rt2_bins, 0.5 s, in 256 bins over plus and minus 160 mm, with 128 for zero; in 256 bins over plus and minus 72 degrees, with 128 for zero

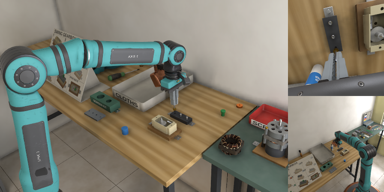R 654 -140 78, 0 0 -100, -100 -2 0, 4. Camera -139 -850 762, 57 64 -52, 71 -70 -9

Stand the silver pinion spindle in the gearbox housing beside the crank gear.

0 85 109 154 128 128 135 255
